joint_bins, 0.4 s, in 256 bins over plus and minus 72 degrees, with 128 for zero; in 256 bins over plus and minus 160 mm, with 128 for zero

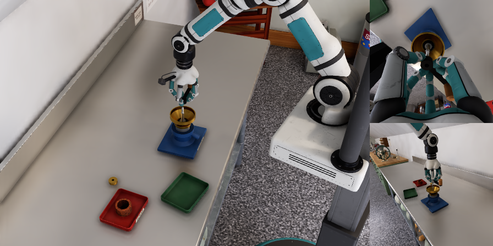R joints -5 33 105 -1 42 80, 586 43 211, 0 -1 -100, 26 -97 1, 28, tips 0 -34 145, 13 -3 143, 13 10 143, -13 10 144, -13 -3 143. Torso joints 893. Base. Camera -195 1241 1335, 41 -63 -66, -84 -55 0

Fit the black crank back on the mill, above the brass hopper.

127 128 129 128 128 129 22 128 128 128 128 127 128 127 129 128 129 129 127 128 127 127 128 128 128 128
